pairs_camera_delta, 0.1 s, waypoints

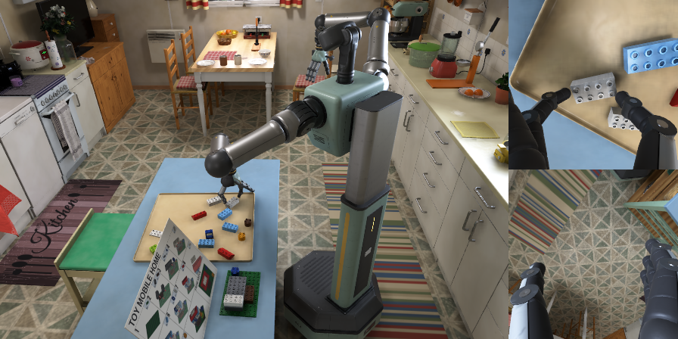R 365 -529 2049, 3 83 56, -76 38 -53, 126, tips 0 -75 145, 23 74 147, 0 74 147, -23 74 147. L -105 133 1721, 3 83 56, -84 33 -44, 59, tips 0 39 145, 23 -103 129, 0 -38 147, -23 -103 129. Base. Camera 1112, -3 -83 -56

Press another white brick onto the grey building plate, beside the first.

R: position x=+0 y=+0 z=+0 rotation rx=+0.0 ry=+0.0 rz=+0.1 | L: position x=+0 y=+1 z=+0 rotation rx=+0.8 ry=+0.2 rz=-0.2 grip=+1 thumb thumb_x=+0 thumb_y=+0 thumb_z=+0 index index_x=+0 index_y=+0 index_z=+0 middle middle_x=+0 middle_y=+0 middle_z=+0 ring ring_x=+0 ring_y=+1 ring_z=+0 | base forward=+0 left=+0 turn_left=+0.0
